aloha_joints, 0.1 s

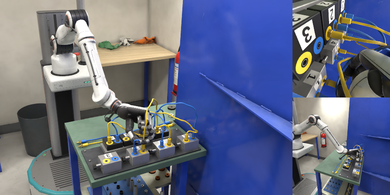R joints -6 53 88 -33 -42 -34, 889 158 104, 88 -13 -46, 15 99 1, 0, tips 23 56 154, 27 72 156, 10 64 89, -14 61 79, -31 60 72. Torso joints 590. Base. Camera 1834 -302 787, -82 40 -41, 43 90 2
[-0.098, 0.928, 1.534, -0.580, -0.730, -0.586, 0.00, 0.023, 0.056, 0.154, 0.027, 0.072, 0.156, 0.010, 0.064, 0.089, -0.014, 0.061, 0.079, -0.031, 0.060, 0.072, 0.590, 0.000, 0.000, 0.000]

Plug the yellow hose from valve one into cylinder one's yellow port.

[-0.098, 0.948, 1.538, -0.554, -0.746, -0.608, 0.00, 0.028, 0.082, 0.140, 0.032, 0.049, 0.140, 0.010, 0.064, 0.089, -0.014, 0.062, 0.079, -0.031, 0.060, 0.072, 0.589, 0.000, 0.000, 0.000]
